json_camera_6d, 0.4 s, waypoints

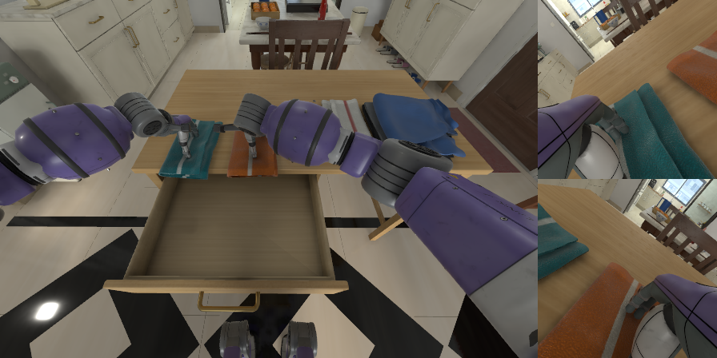R -46 -115 612, 0 54 84, 1 -84 54, 76, tips 15 3 124, 21 94 125, 4 93 125, -13 94 122. L -254 -115 612, 0 54 84, 0 84 -54, 79, tips 15 -1 125, 21 -95 126, 4 -95 125, -13 -95 121. Base. Head 0 54. Camera 1214, 0 -58 -81
{"right": {"position": [-0.046, -0.115, 0.612], "rotation": [-1.000, -0.003, 0.005, 0.005, -0.841, 0.540], "gripper": 0.076, "thumb": [0.015, 0.003, 0.124], "index": [0.021, 0.094, 0.125], "middle": [0.004, 0.093, 0.125], "ring": [-0.013, 0.094, 0.122]}, "left": {"position": [-0.254, -0.115, 0.612], "rotation": [1.000, -0.001, 0.001, 0.002, 0.840, -0.543], "gripper": 0.079, "thumb": [0.015, -0.001, 0.125], "index": [0.021, -0.095, 0.126], "middle": [0.004, -0.095, 0.125], "ring": [-0.013, -0.095, 0.121]}, "base": [0.000, 0.000, 0.000], "head": [0.000, 0.951]}

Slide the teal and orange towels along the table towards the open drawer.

{"right": {"position": [-0.046, -0.103, 0.608], "rotation": [-1.000, 0.000, 0.009, 0.005, -0.833, 0.553], "gripper": 0.096, "thumb": [0.016, -0.011, 0.124], "index": [0.021, 0.103, 0.125], "middle": [0.004, 0.103, 0.125], "ring": [-0.013, 0.100, 0.122]}, "left": {"position": [-0.254, -0.103, 0.609], "rotation": [1.000, 0.000, 0.001, 0.001, 0.835, -0.550], "gripper": 0.096, "thumb": [0.015, 0.014, 0.123], "index": [0.021, -0.102, 0.125], "middle": [0.004, -0.106, 0.124], "ring": [-0.013, -0.101, 0.122]}, "base": [0.000, 0.000, 0.000], "head": [-0.008, 0.951]}
